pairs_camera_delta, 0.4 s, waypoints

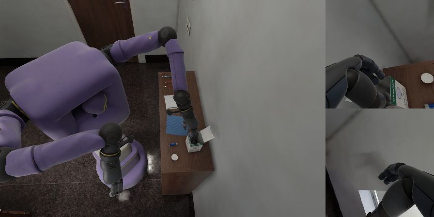R -187 256 602, -42 56 71, 34 82 -45, 83, tips 17 -11 104, 26 92 107, 7 92 107. L 132 118 855, -1 56 83, -62 -66 44, 29, tips 17 -19 105, 26 -64 106, 7 -64 106. Camera 2015, 0 -56 -83

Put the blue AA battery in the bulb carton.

R: position x=+0 y=+0 z=+0 thumb thumb_x=+0 thumb_y=-1 thumb_z=-1 index index_x=+0 index_y=+0 index_z=+0 middle middle_x=+0 middle_y=+0 middle_z=+0 | L: position x=-53 y=-23 z=-19 rotation rx=-0.1 ry=+9.6 rz=+14.8 grip=+9 thumb thumb_x=+0 thumb_y=+5 thumb_z=+1 index index_x=+0 index_y=-4 index_z=+1 middle middle_x=+0 middle_y=-4 middle_z=+1
